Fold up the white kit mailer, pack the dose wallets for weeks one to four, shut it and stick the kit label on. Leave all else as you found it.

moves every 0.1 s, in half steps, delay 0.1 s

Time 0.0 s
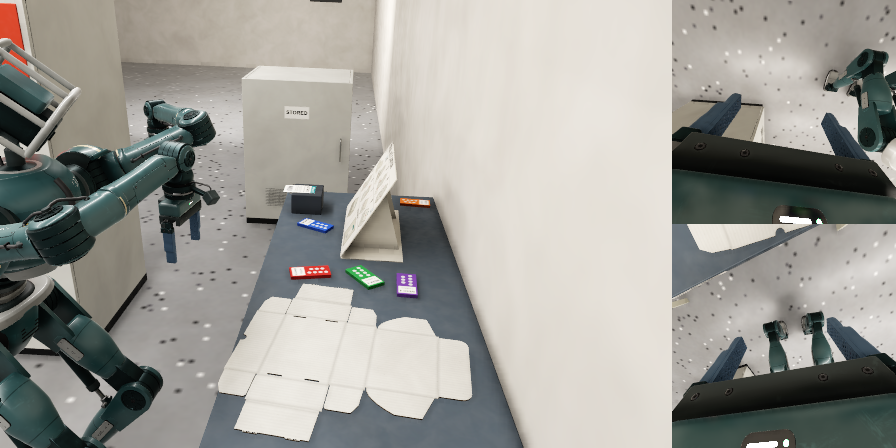C524 R423640523500600500482500402110e393601456 L363650684501600500481500402110e410595625

hold
R500496500 L500496500
R500488500e500488500 L500488500e500488500
R500476500e500474500 L500476500e500474500
R500464500e500464500 L500466500e500462500
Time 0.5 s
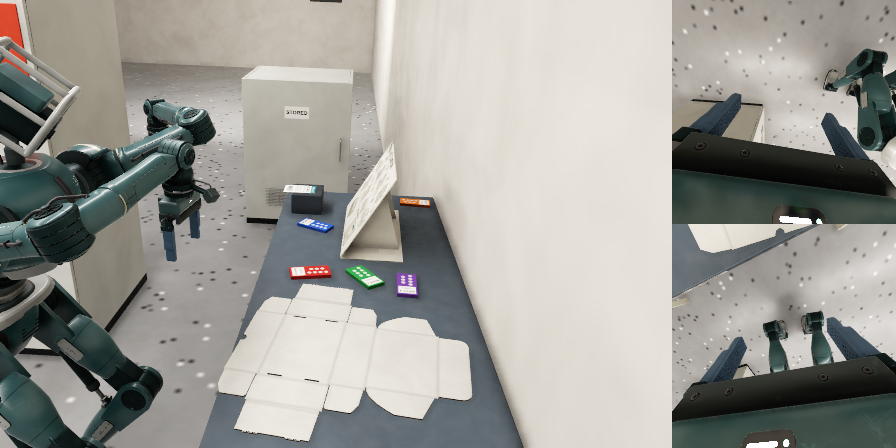C524 R423639523500600500482500402110e393600457 L363649684501600500481500402110e410594625

R500456500e500458500 L500456500e500458500
R500446500e499452501 L500446500e499454499
R500450500e499456501 L500452500e499458499
R500460500e500462500 L500460500e500462500
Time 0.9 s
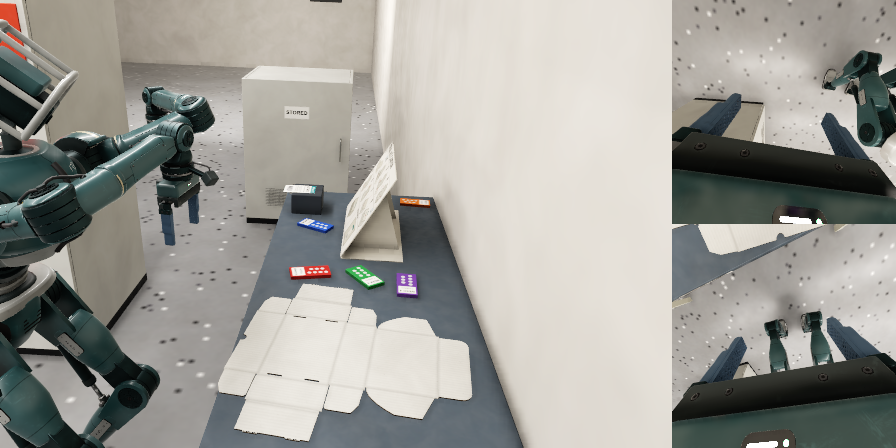C524 R423628523500600500482500402110e392591457 L363638684501600500481500402110e410585625

R500464500e500462500 L500462500e501462501
R500462500e500460500 L500460500e500460500
R500462500e500460500 L500462500e500460500
R500460500e500460500 L500460500e500460500
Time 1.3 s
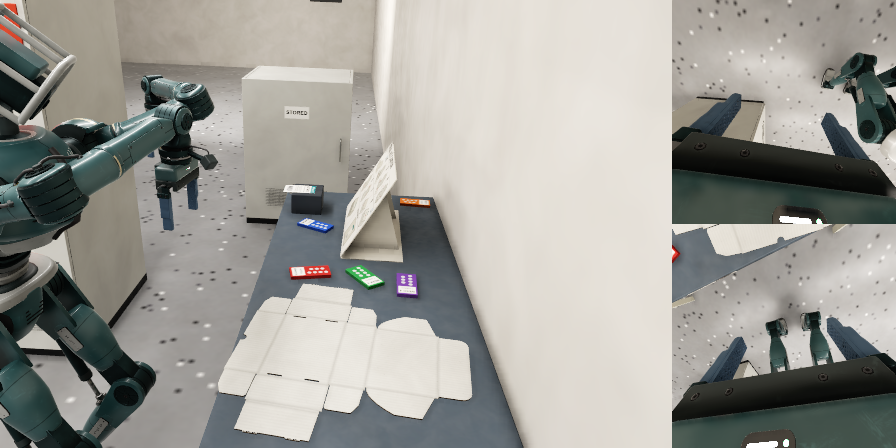C524 R423619523500600500482500402110e392582457 L363630684501600500481500402110e410577625

R500458500e500460500 L500460500e500460500
R500460500e500460500 L500460500e500460500
R500462500e500460500 L500462500e500460500
R500462500e500462500 L500462500e500460500
